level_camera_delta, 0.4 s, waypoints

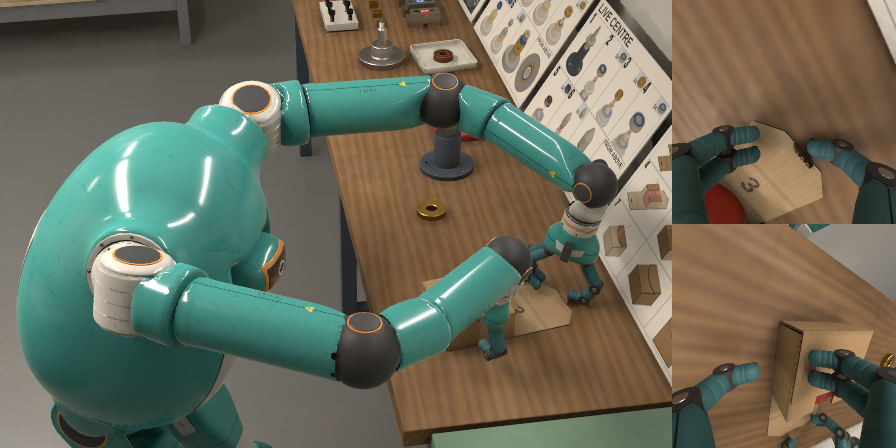R 194 1160 1361, -11 90 43, -42 -43 80, 46, tips 0 -32 130, 12 31 130, -12 31 131. L 349 1200 1503, -17 98 9, 87 19 -46, 45, tips 0 31 130, 12 -31 130, -12 -31 130. Base. Camera 1206, -1 57 82, 100 2 0

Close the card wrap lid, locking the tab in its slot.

R495506499499499499501t500500501i500500503m500501500 L488497497500500501501t500501499i500500500m500499501 B500500500
